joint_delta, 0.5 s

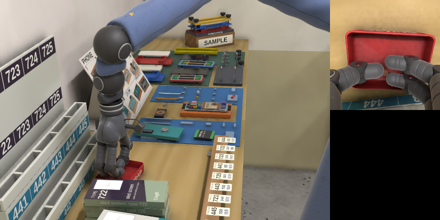R joints 108 5 -110 100 -69 14 72, 680 156 18, 0 0 -100, -38 92 0, 2, tips 0 -13 159, 15 9 159, -15 13 161. Torso joints 549. Camera -144 774 657, 65 -64 -41, -71 -70 -4

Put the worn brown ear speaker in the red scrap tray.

R500500500500500500500508t500496500i500506501m500503500
